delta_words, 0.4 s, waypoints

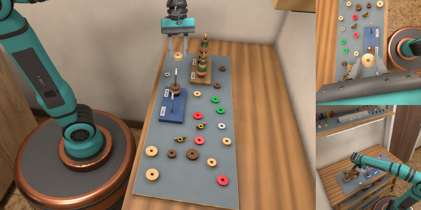R 72 527 787, 4 91 -41, -100 0 -8, 37. Camera 712, 0 71 71, 100 0 0

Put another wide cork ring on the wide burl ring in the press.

R left 5 down 6 near 37 cw 6 close 10
